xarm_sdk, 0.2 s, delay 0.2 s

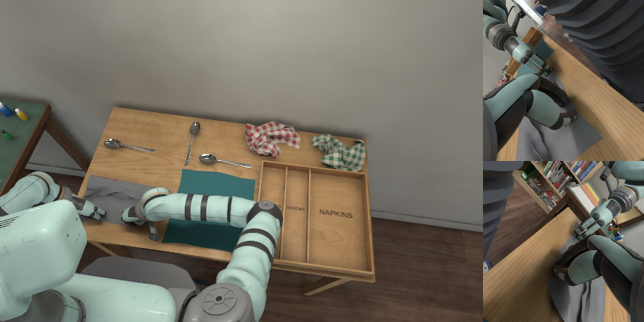R 300 84 15, 0 1 -100, 0 100 1, 0, tips 14 37 101, 17 46 103, 3 48 103. L 300 226 12, 0 -2 -100, 0 100 -2, 19, tips 13 -25 104, 18 -56 105, 4 -57 105. Base. Camera 56 -245 985, 47 3 -88, 13 -99 3
right.set_servo_cartesian([299.5, 83.7, 15.2, 179.7, -0.2, -179.9])
right.set_gripper_position(0)
right.move_thumb(13.9, 37.4, 101.2)
right.move_index(17.2, 46.2, 103.5)
right.move_middle(3.2, 48.4, 103.3)
left.set_servo_cartesian([300.5, 226.5, 12.1, -179.1, 0.1, 179.9])
left.set_gripper_position(200)
left.move_thumb(12.7, -24.8, 103.6)
left.move_index(17.7, -56.0, 104.8)
left.move_middle(3.6, -56.7, 105.0)
base.move(0.0, 0.0, 0.0)

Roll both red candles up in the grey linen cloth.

right.set_servo_cartesian([299.5, 83.8, 15.2, 179.7, -0.2, -179.9])
right.set_gripper_position(20)
right.move_thumb(12.7, 32.9, 103.6)
right.move_index(17.3, 47.6, 104.6)
right.move_middle(3.2, 48.4, 104.3)
left.set_servo_cartesian([300.4, 226.6, 11.5, -179.1, 0.1, 179.9])
left.set_gripper_position(335)
left.move_thumb(12.7, -15.2, 104.4)
left.move_index(17.3, -60.5, 105.5)
left.move_middle(3.6, -60.6, 105.0)
